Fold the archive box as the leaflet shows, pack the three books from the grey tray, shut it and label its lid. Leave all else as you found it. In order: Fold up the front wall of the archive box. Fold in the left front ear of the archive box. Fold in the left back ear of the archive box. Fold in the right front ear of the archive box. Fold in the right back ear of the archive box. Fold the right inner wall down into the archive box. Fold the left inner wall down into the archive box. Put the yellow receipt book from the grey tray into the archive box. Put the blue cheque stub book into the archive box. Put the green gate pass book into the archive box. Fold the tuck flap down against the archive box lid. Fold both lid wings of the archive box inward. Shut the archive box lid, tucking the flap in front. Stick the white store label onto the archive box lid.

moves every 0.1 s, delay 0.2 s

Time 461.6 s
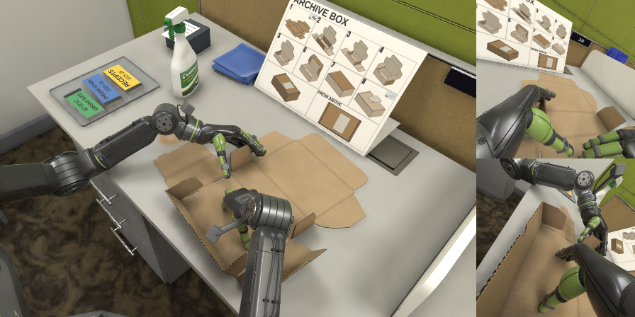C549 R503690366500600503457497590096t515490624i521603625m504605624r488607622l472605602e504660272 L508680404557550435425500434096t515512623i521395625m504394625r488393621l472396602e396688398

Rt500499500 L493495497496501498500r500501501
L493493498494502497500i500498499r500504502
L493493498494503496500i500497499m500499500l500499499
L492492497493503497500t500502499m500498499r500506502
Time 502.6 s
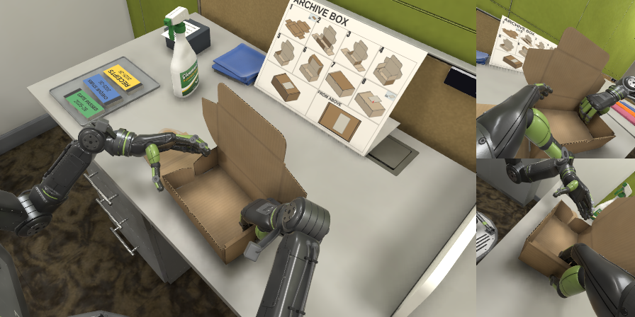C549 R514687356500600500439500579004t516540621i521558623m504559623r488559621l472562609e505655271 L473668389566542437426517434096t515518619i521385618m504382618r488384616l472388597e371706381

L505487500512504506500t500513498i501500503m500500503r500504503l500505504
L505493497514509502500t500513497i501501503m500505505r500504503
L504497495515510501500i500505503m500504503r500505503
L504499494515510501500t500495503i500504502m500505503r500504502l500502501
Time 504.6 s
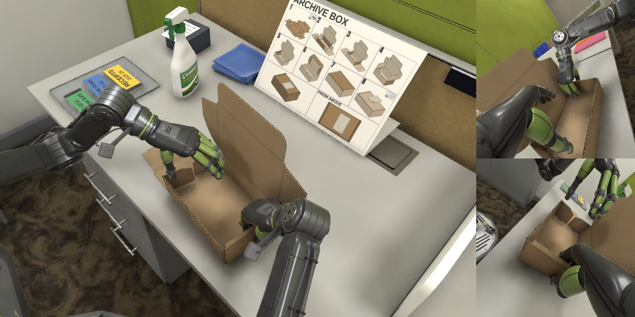C549 R514687356500600500439500579004t516540621i521558623m504559623r488559621l472562609e505655271 L481662380531595494408531522096t515509624i521397625m504397625r488396622l472398604e393677409

L503499493515510501500m500501500
L503500493515510501500i500502500m500502500l500501501
L503500493514510500500l500502502
L503499494514510500500t500498500i501500500m500501500r500501500l500501501
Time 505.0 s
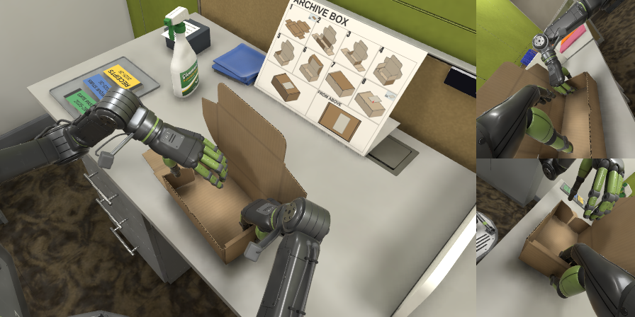C549 R514687356500600500439500579004t516540621i521558623m504559623r488559621l472562609e505655271 L482662378529595511412522542095t515508624i521398625m504398625r488398621l472399604e398672410

L503499494515510501500t500493501i500502501m500502500
L503500493515510501500t499500500i500502500m500501500r500502500
L503499493514510501500t500497501i500504500m500502500
Rt502521491i499488496m501496499 L503499495512508501500t500502499i500499499m500501500l500501500
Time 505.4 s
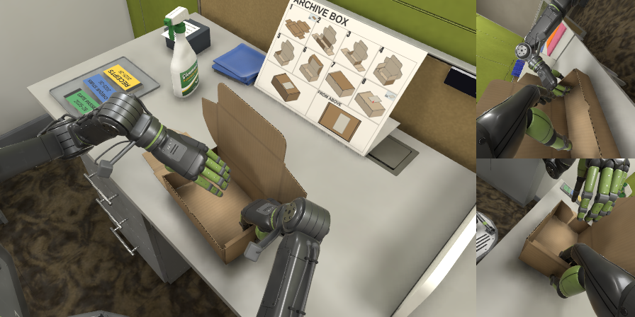C549 R514687356500600500439500579004t516540621i521558623m504559623r488559621l472562609e505655271 L484662375531591528420510559088t515504625i521401626m504400625r488399621l472400605e402667411

L502500497507504500500
Li500498500m500499500
hold
L499499501
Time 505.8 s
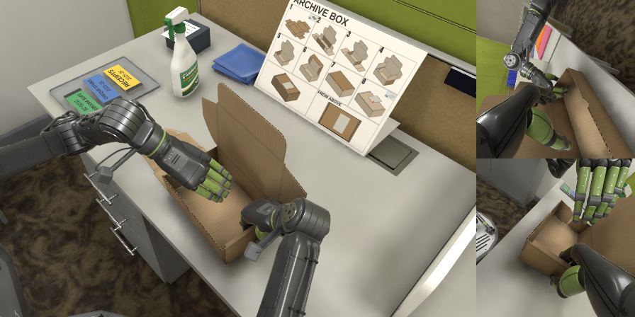C549 R514687356500600500439500579004t516540621i520558623m505559623r488559621l472562609e505655271 L485662374534586538426500567089t515505624i521401625m504401625r488400621l472401605e406664410

Lm500501500
Lt500501500i499499500m500512499r500505500
Lt500503500i497496499m500537488r500525497l501511504
Lt500505499i495495498m501550465r501554474l505543500
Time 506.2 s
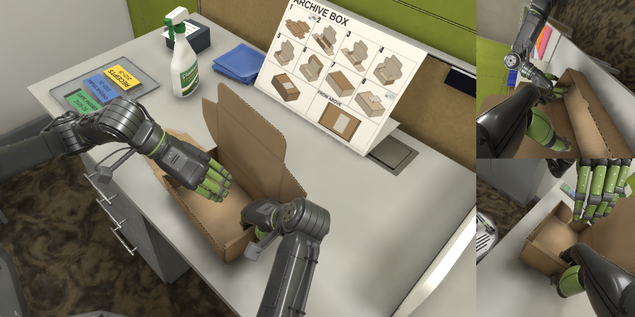C549 R514687356500600500439500579004t516540621i520558623m505559623r488559621l472562609e505655271 L485662374534586537426500567090t515506624i521400625m504401625r488400621l472401605e405664410

Lt500505499i495496499m502539458r502550454l507559476
Lm502517468r502529455l505543453
Li499499500l501515461
Lm500502493r500501493l500500482
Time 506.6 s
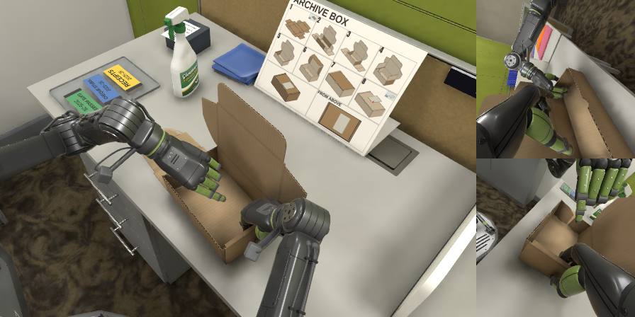C549 R514687356500600500439500579004t516540621i520558623m505559623r488559621l472562609e505655271 L485662374534586537426500567072t515511623i516395624m506455586r489458585l478456592e405664410

Lm500500495r500500495l500499494
Lt500491502i500509502r500499495l501500496
Lt500488502i500511502
Lt500487501i500513501
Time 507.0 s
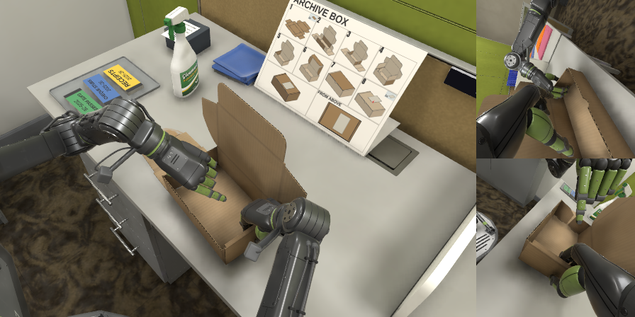C549 R514687356500600500439500579004t516540621i520558623m505559623r488559621l472562609e505655271 L485662374534586537426500567071t515512623i515395624m506457575r490461569l478461561e405664410

Lt500491498i500511494
Lt500491492i500510489
Lt500490485i500505492
Lt500496493i500503492
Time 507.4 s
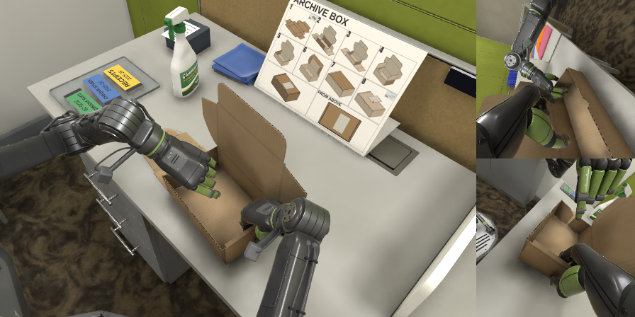C549 R514687356500600500439500579004t516540621i520558623m505559623r488559621l472562609e505655271 L485662374534586537426500567046t515496624i515414622m506456574r490460566l479461560e405664410

Lt500497493i500503494
Lt500497498i500503498
Lt500498496i500501498
Lt499496499i500504500l500500499
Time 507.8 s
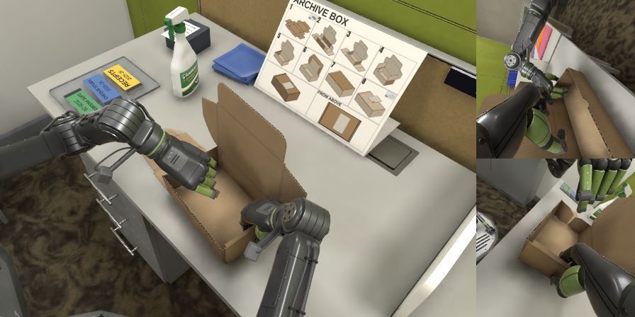C549 R514687356500600500439500579004t516540621i520558623m505559623r488559621l472562609e505655271 L485662374534586537426500567035t516488612i515419611m506456574r490460566l479461560e405664410

Lt500500498i500501497l500499500
Lt501497496i501503496
Li501502497
Lt501496498i501503499
Lt500495500i500505500l500501500
Lt500495500i500505500
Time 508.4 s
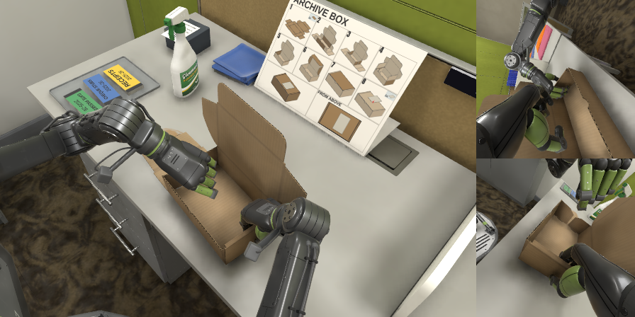C549 R514687356500600500439500579004t516540621i520558623m505559623r488559621l472562609e505655271 L485662374534586537426500567028t516483607i516424608m506456574r490460566l479460560e405664410

Li500505500
Li501505500
Lt501499500i501505500
Rt503522490i500488495m499497499r500498499 Lt501498500i501505500
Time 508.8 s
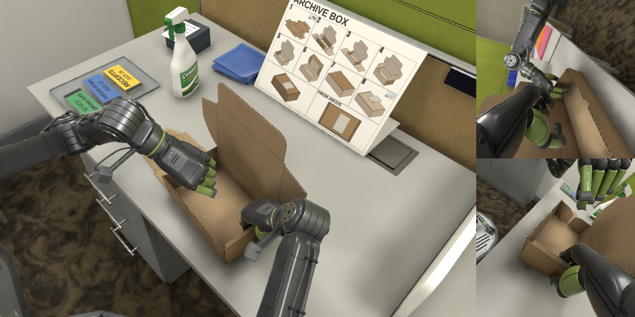C549 R514687356500600500439500579004t516540621i520558623m505559623r488559621l472562609e505655271 L485662374534586537426500567020t516478607i517430608m506456574r490460566l479461560e405664410

Lt500497500i500505500
Lt500496500i500505500
Lt500496500i500505500
Lt501496500i501505500
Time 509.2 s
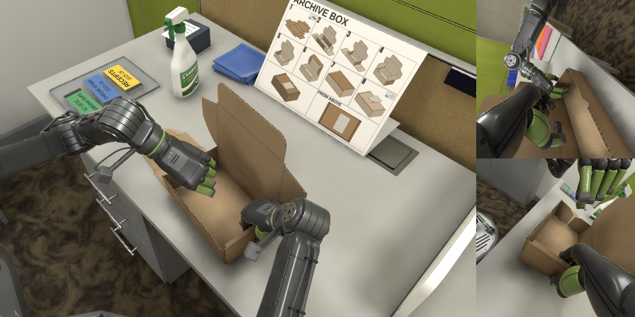C549 R514687356500600500439500579004t516540621i521558623m504559623r488559621l472562609e505655271 L485662374534586537426500567014t517475607i518436608m506456574r490460566l479461560e405664410

Lt501496500i501505500
Lt500496500i500505500
Lt500496500i500505500
Lt500496500i501505500
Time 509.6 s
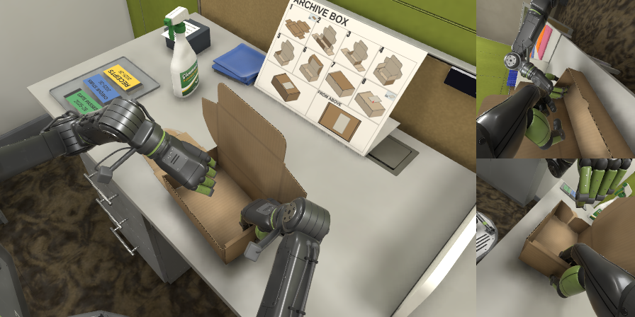C549 R514687356500600500439500579004t516540621i521558623m504559623r488559621l472562609e505655271 L485662374534586537426500567006t518470607i519442608m506456574r490460566l479461560e405664410

Lt500496500i501505500
Lt500496499
Lt500496499
L502500496t500496500
